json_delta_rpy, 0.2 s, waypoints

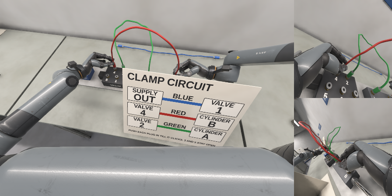R 485 -144 107, -32 89 -31, 93 37 10, 3, tips 17 38 124, 24 56 125, 6 60 124, -13 40 64. L 562 183 110, 20 -92 -33, -98 -19 -4, 6, tips 17 -36 124, 24 -55 126, 6 -63 124, -13 -40 67. Base. Head 0 62. Camera 114 0 559, 47 0 -88, 0 -100 0

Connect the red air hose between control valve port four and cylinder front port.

{"right": {"position": {"x": 1.6, "y": 0.0, "z": -9.6}, "rotation": {"roll": -0.1, "pitch": 0.0, "yaw": 0.0}, "grip": 0.00, "thumb": {"thumb_x": 3.9, "thumb_y": 30.5, "thumb_z": -14.5}, "index": {"index_x": -1.0, "index_y": -17.4, "index_z": -7.6}, "middle": {"middle_x": 0.0, "middle_y": -11.5, "middle_z": -5.3}, "ring": {"ring_x": 0.0, "ring_y": 0.0, "ring_z": -3.0}}, "left": {"position": {"x": 0.5, "y": -1.2, "z": -10.8}, "rotation": {"roll": 0.1, "pitch": 0.1, "yaw": -0.1}, "grip": 0.00, "thumb": {"thumb_x": 3.5, "thumb_y": -27.2, "thumb_z": -11.5}, "index": {"index_x": -1.0, "index_y": 15.4, "index_z": -7.0}, "middle": {"middle_x": 0.0, "middle_y": 12.5, "middle_z": -5.2}, "ring": {"ring_x": 0.0, "ring_y": 0.0, "ring_z": -3.0}}}
